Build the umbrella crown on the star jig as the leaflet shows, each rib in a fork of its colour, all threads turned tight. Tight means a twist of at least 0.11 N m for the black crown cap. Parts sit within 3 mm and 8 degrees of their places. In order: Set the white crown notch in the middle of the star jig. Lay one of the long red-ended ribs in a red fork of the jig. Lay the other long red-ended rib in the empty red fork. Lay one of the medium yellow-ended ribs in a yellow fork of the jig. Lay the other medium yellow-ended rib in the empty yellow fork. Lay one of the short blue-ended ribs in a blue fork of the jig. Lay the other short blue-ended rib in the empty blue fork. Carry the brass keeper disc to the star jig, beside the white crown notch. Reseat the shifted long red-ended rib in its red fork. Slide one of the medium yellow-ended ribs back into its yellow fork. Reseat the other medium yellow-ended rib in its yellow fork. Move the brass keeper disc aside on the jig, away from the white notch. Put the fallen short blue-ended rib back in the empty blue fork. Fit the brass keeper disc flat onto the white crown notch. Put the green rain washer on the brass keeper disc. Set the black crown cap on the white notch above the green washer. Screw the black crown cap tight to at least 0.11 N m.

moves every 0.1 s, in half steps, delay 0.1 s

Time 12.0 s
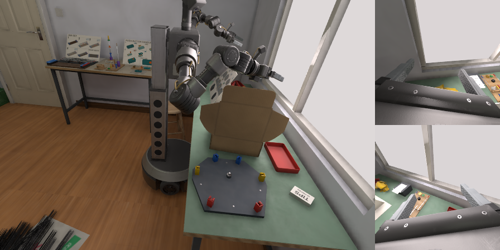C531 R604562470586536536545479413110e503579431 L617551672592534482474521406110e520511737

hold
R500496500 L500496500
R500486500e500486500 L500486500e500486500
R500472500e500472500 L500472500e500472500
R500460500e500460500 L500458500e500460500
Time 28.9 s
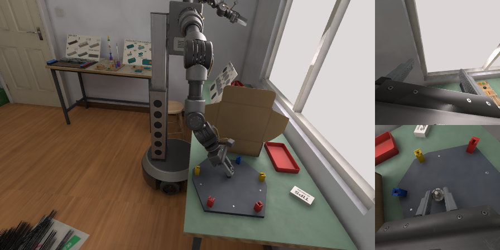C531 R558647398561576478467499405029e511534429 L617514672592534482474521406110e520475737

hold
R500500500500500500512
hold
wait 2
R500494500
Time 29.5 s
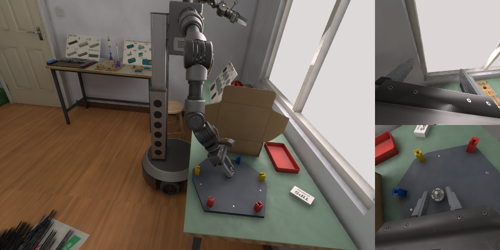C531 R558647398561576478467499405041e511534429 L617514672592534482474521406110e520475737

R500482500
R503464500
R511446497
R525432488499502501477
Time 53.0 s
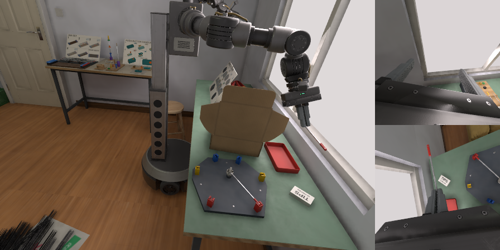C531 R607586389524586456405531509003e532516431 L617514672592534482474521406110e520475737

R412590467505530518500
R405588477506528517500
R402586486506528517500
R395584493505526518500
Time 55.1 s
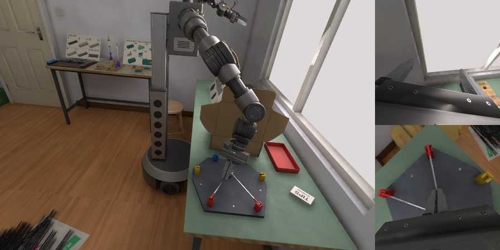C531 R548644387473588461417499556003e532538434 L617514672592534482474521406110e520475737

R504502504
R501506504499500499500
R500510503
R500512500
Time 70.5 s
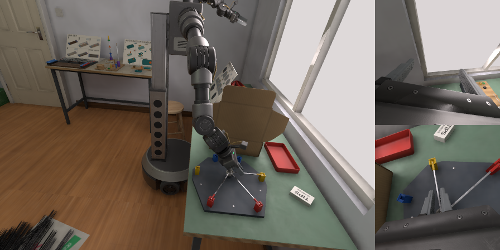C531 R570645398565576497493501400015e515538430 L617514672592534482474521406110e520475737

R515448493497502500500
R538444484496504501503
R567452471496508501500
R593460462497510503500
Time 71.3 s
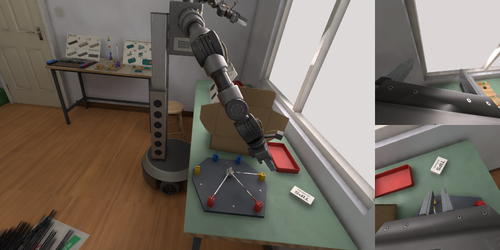C531 R600625387562577487482497402018e521528429 L617514671592534482474521406110e520475737

R593420493501510501500
R588416504503510503500e547472506
R581416514501510504500e545462508
R575414526503510506500e540462511
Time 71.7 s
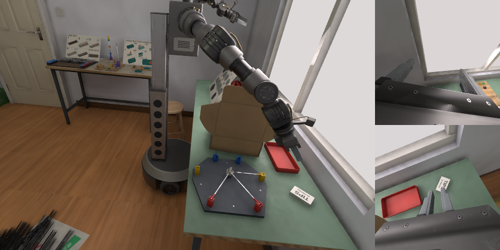C531 R618608388560578484476498403018e531523431 L617514672592534482474521406110e520475737

R570412537503510506500
R566414550504510507500
R559416560503510508500
R552424573502510510500
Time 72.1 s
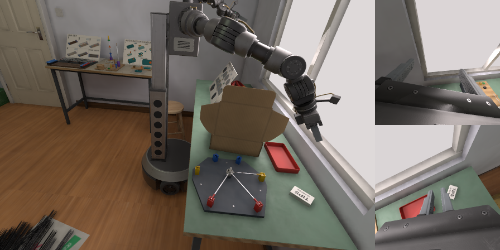C531 R632589397555582481469500405018e539515433 L617514672592534482474521406110e520475737

R544434584500512508500
R537448597499512510500
R530462607499510510500
R523478611497508511500
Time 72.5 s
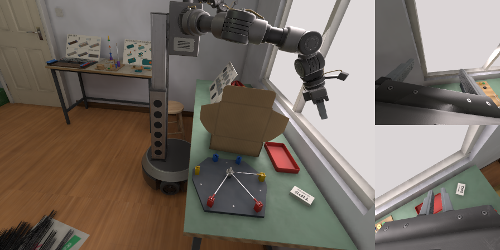C531 R640578417548585477461497408018e547509437 L617514672592534482474521406110e520475737

R516494616496508510500e547480529
R507510616496506507500e550486529
R502524616494506506500
R495538615496502504500
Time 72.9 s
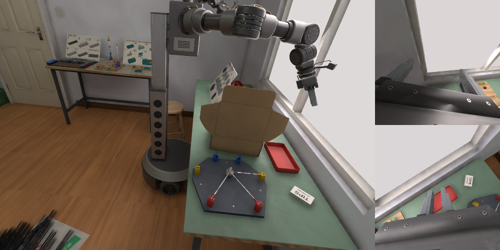C531 R642579441542586471457491410018e557506443 L617514672592534482474521406110e520475737

R489550615497500503500
R485558611497498503500
R482562608497496500500
R477566604499492499500e540524533
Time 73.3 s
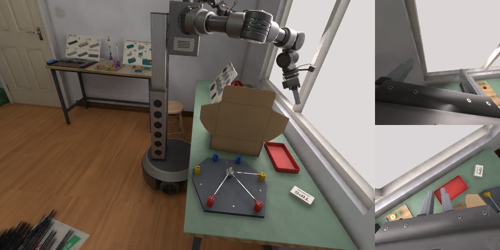C531 R640590464542586469458488410018e566511450 L617514672592534482474521406110e520475737

R473568599500490497500
R472568598501488496500
R467572597503488497500
R463572595503486497500
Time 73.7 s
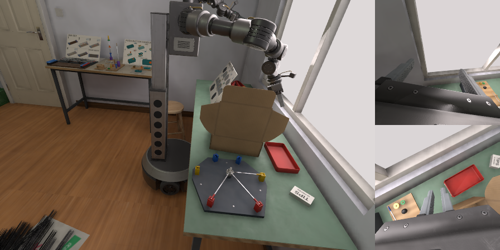C531 R634604485546584473465489407018e573519457 L617514672592534482474521406110e520475737

R460572595504482496500
R459572597506480494500
R456572597506480494500e516558535
R452570595506480494500e515556534
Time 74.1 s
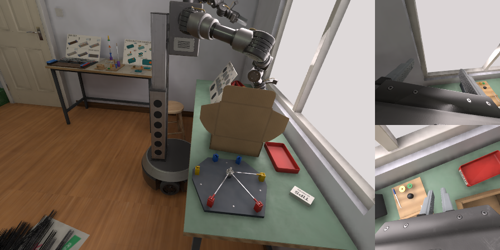C531 R626620505552583482478493403018e578531464 L617514672592534482474521406110e520475737

R452570595508478494500e506558534
R457570584507480496500
R467570563504484496500
R477562539503490497500
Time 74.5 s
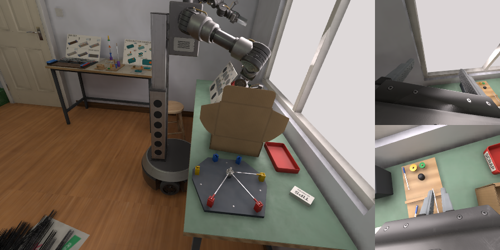C531 R617635523557582492491497400018e579543471 L617514672592534482474521406110e520475737

R489544517
R499526504501498499500
hold
R500502500
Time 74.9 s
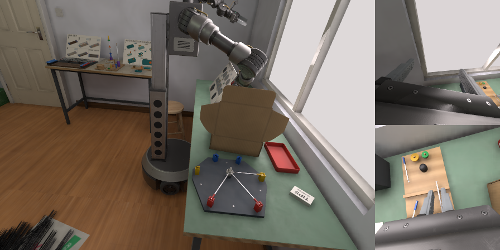C531 R615641525558581494493498400018e578547472 L617514672592534482474521406110e520475737

hold
hold
R500520500
R499540501
R497546500
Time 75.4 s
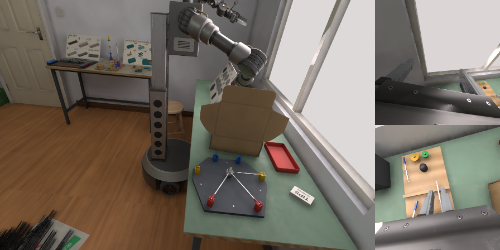C531 R615644525558582494493498400018e578549473 L617514672592534482474521406110e520475737

R500536500501498499500
R499526499
R500514500
hold
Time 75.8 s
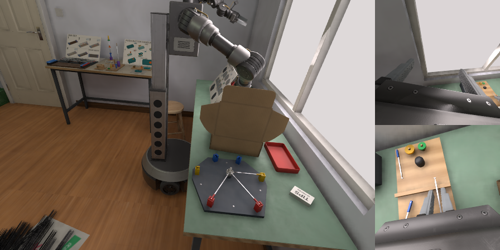C531 R615651525558581495494498400018e577552475 L617514672592534482474521406110e520475737

R500502500
hold
R500500500500500500482
hold
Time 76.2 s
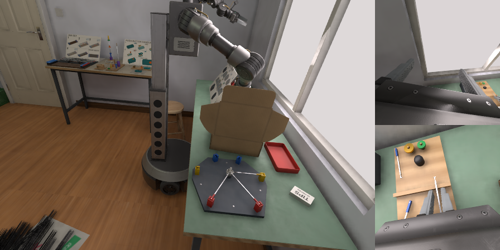C531 R615652525558581495494498400018e577552475 L617514672592534482474521406110e520475737

hold
hold
hold
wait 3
R499486499
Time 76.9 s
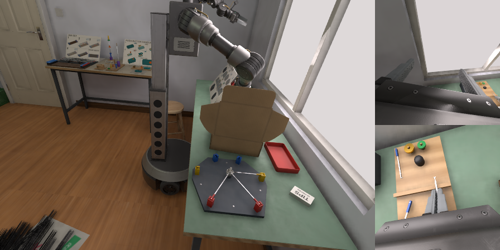C531 R615652525558581495494498400003e577552475 L617514672592534482474521406110e520475737

R499468499
R507444493e503466480
R514430483500498500500
R529418464500492500500
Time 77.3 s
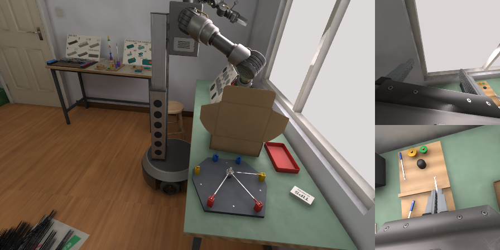C531 R616643524558581496494499400003e577545471 L617514672592534482474521406110e520475737

R542414446500488500500
R551408433499488499500
R550406429499490499500
R548402427497492500500e468420447
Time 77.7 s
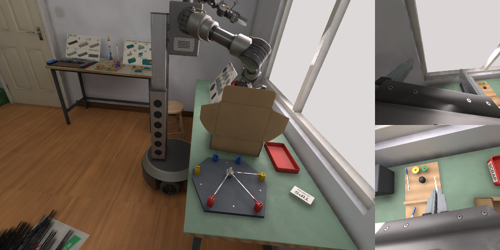C531 R625625513559581500502498400003e572529458 L617514672592534482474521406110e520475737

R546400430496492499500e468420458
R541396432494496500500
R536394432494498500500
R529394430493500502500
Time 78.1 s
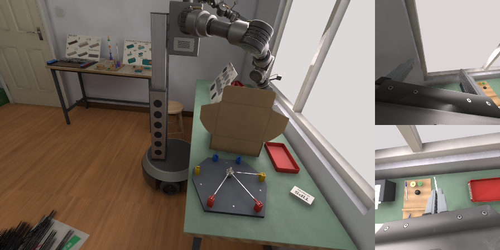C531 R634604498559581500506495400003e565514449 L617514672592534482474521406110e520475737

R524394426492500500500
R517396425490502502500
R510400423490504502500e462446479
R502402421489504500500e459452479
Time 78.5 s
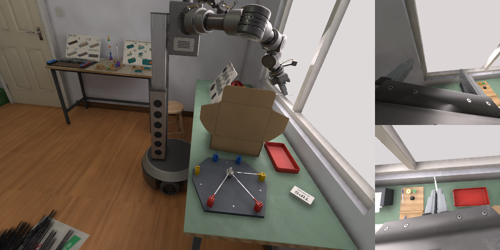C531 R638582483558581495506490401003e557502443 L617514672592534482474521406110e520475737

R495406417489504500500e454460478
R486412414489504500500e449470475
R476422410489502500500e446478475
R468430404489502500500
